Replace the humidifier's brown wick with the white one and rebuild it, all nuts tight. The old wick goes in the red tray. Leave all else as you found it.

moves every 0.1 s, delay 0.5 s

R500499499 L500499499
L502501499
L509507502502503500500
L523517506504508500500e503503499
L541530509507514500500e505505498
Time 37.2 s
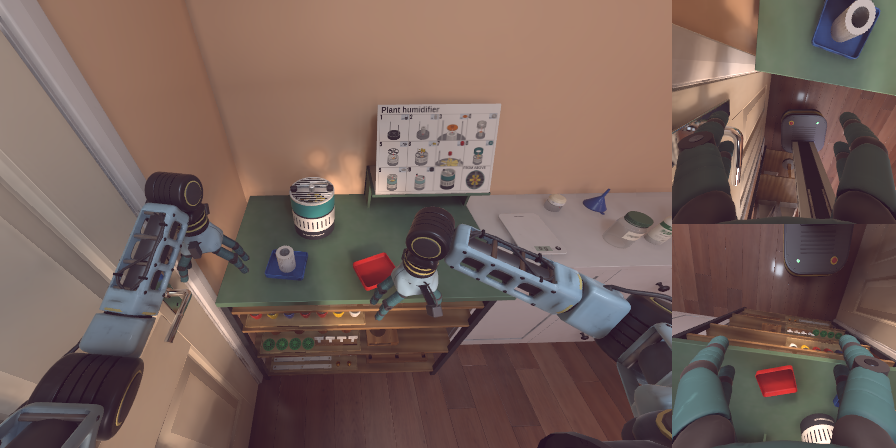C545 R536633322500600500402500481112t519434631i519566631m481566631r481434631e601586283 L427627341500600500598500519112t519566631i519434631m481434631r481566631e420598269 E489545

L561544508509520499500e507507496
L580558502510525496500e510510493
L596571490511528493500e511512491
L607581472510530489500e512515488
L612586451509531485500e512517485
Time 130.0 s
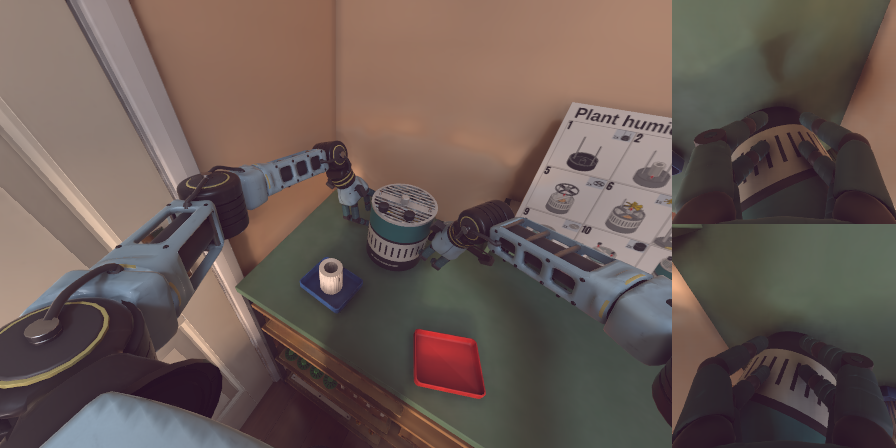C544 R560629360493588547440534427032t519476631i519524631m481524631r481476631e581561261 L520629393548588502559466573032t518524631i519476631m481476631r481525632e449568330 E532544

hold
R494494502 L507494494m500499502
R494488502 L507488494m500498502r500497500
R493477502m500500501 L507477494
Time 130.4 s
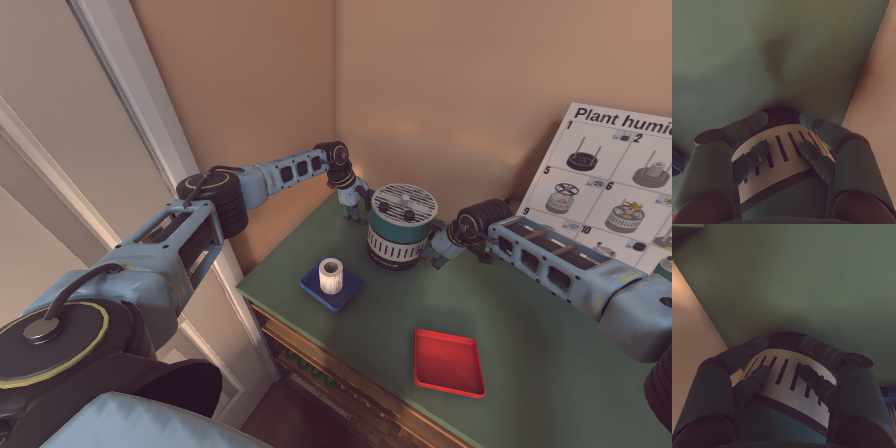C544 R560629361493588546441534427032t519476631i519524631m481524630r481476631e580561262 L520629393547588503560466572032t518524631i519476631m481477630r481525631e449568330 E532544

R493467501r500499500 L507467493
R493460501 L507460492
R494457501m500497500 L507457492m500501500
R494456501m500496500 L507456493m500502500
R493455501 L507456493
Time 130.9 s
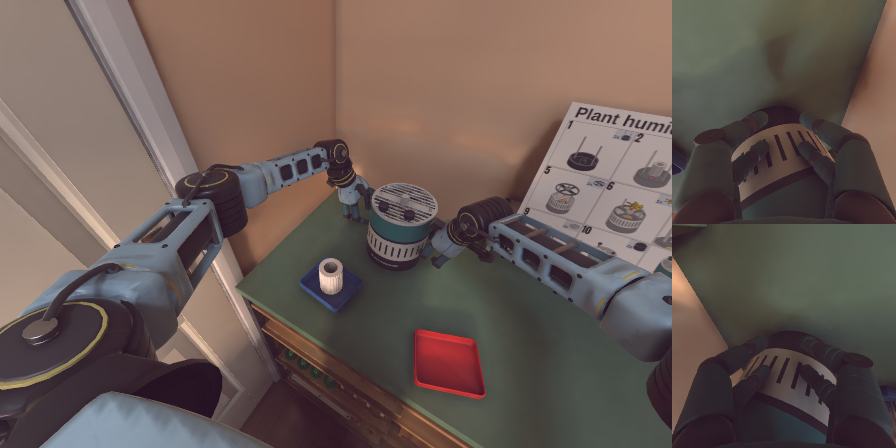C544 R560628360493589546442534426032t519476631i519524631m481526631r481477631e580560261 L520627392547588502560466572032t518524631i519476631m481475632r481524631e449567329 E532544

R493455501m500495500r500499499 L507456493
R494455501 L507456493m500503499
R494455502m500494499 L507456493
R494456502e493491502 L507457493r500498499e508480501
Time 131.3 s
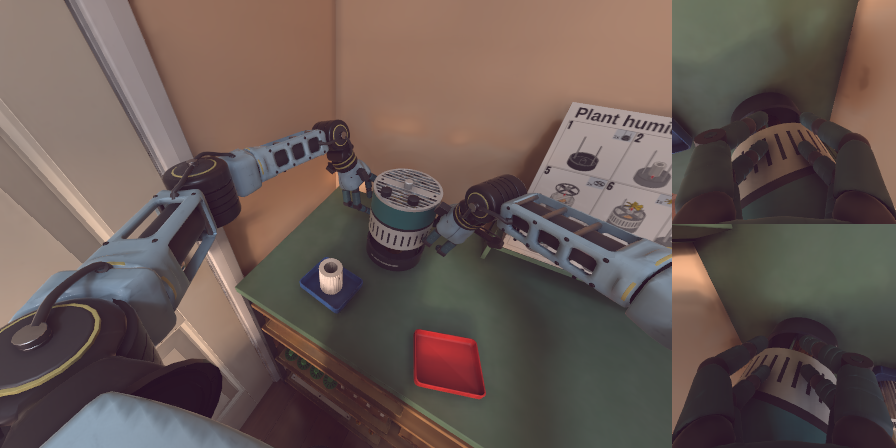C544 R560615360494588546442534426032t519476631i519524631m481527632r481476631e582554261 L520615392547588503560466572032t518524631i519476631m481474632r481524631e446562330 E532544

R494462502e491486502 L507462494m500504500
R494470501m500493499e491486502 L507470493m500504500
R494480501m500493499 L507481493
Rr500501501
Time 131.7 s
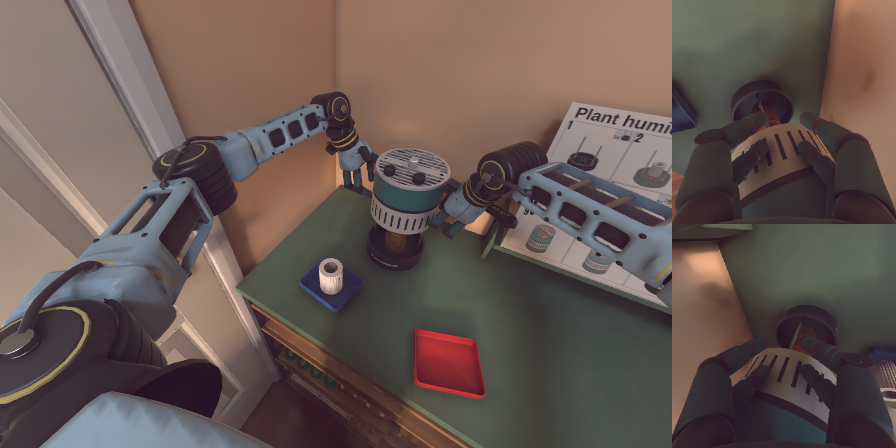C544 R560601360494589546442534426032t519476631i519524631m481526632r481475631e583548260 L520600392547588503560466572032t518524631i519476631m481474632r481524631e446557331 E532544

Lr500496499
Rm500493498r500502500 Lm500504499
Rr500503500 Lr500495499
hold
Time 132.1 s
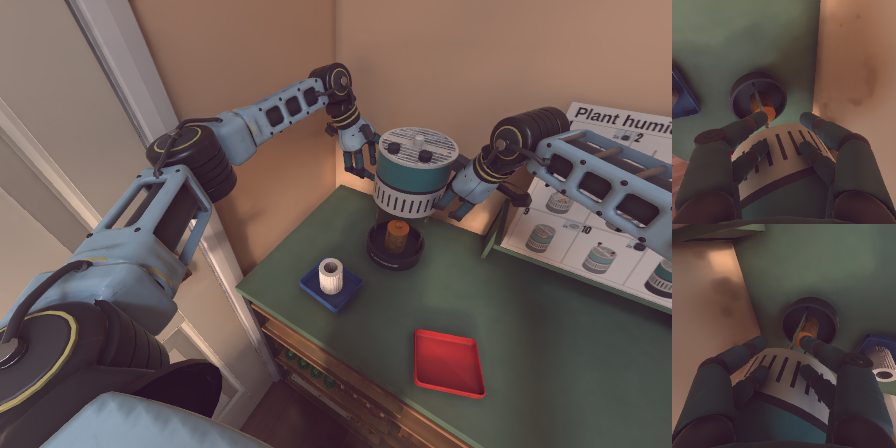C544 R560589361494589546442534426032t519476631i519524631m481525632r481474631e582542260 L520589392547588503560466572032t518524631i519476631m481475631r481525631e447551331 E532544

hold
R499497494 L512497486r500494499
R504497487r500504500 L518498479m500504500
R509497481m500492498r500504499 L523498474
